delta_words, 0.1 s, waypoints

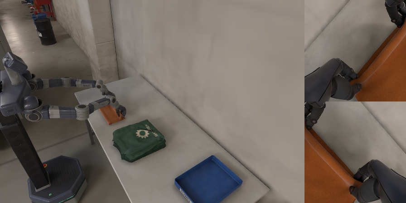R -301 1195 1431, -12 99 -12, 70 17 69, 1, tips 16 39 123, 20 55 125, 4 55 124, -12 51 122, -28 53 109. L -412 1195 1616, -17 98 -5, -94 -17 -29, 0, tips 18 -41 124, 22 -55 127, 4 -51 125, -13 -47 122, -28 -49 109. Base. Camera 1231, 0 59 81, 100 1 0

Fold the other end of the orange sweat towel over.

R right 6 away 4 tipaway 3 ccw 1 tipright 3 close 1t500501499i500501499m500504500r500507500l499507500 L right 4 down 2 away 4 tipaway 1 cw 1 tipright 5t499490495i498506496m500497499r500493500l499492501 B500500500
